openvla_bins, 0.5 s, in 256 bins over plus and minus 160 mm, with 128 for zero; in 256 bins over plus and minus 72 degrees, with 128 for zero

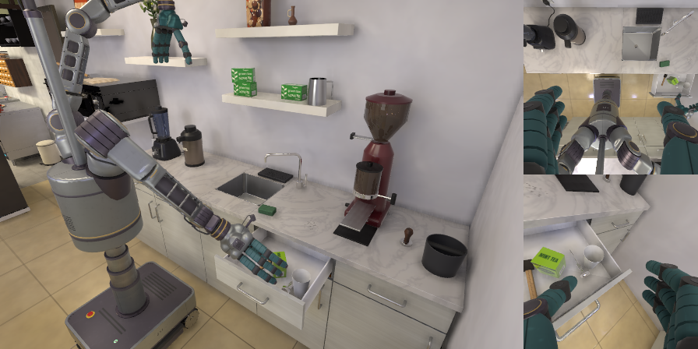R 31 367 1143, 76 60 24, 27 5 -96, 149, tips 0 -90 232, 37 87 234, 0 88 234, -37 87 235. L -484 -638 1521, 1 90 44, 81 25 -53, 202, tips 0 120 232, 37 -117 234, 0 -117 234, -37 -117 234. Camera 1816, -2 -90 -44

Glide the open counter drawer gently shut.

87 136 109 115 101 114 189 128 128 128 128 128 128 128 128 128 128 128 128 128 128 128 128 128 128 255 128 128 128 128 128 128 128 128 128 128 128 128
